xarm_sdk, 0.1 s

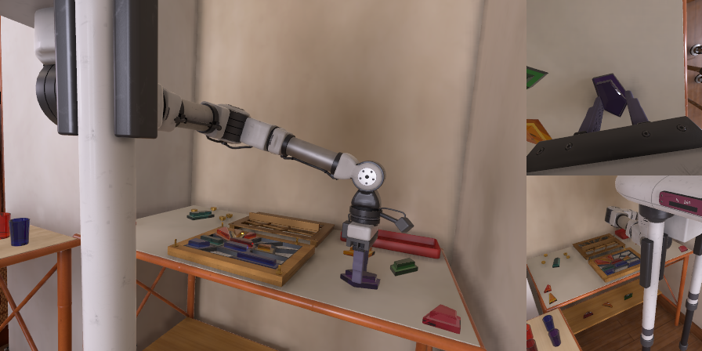R 570 -417 25, 0 0 -100, -97 23 0, 39. Base. Camera -113 -375 297, 96 28 -10, 29 -96 6
arm.set_servo_cartesian([570.2, -416.7, 24.6, -180.0, 0.1, -103.6])
arm.set_gripper_position(298)
base.move(0.0, 0.0, 0.0)

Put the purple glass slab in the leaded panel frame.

arm.set_servo_cartesian([573.4, -410.4, 60.2, -179.8, 0.0, -103.6])
arm.set_gripper_position(221)
base.move(0.2, -0.1, 0.0)
